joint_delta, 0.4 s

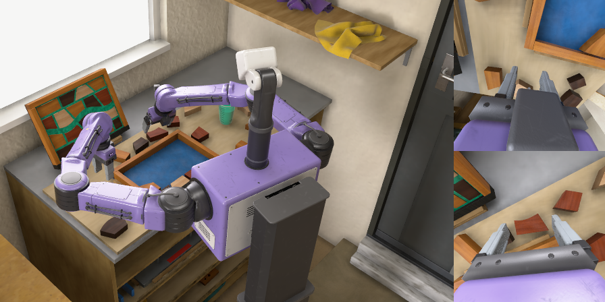R joints 94 6 71 56 -78 -72 -103, 693 -23 76, 44 -1 -90, -2 -100 0, 88. L joints 92 52 83 92 -57 -102 0, 545 263 85, -1 0 -100, -95 -31 1, 48. Torso joints 756. Base. Camera -858 768 1457, 61 -45 -65, -55 -83 5

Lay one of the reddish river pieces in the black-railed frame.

R503501501502502497500500 L484475508280509503321500 T497 B500500500
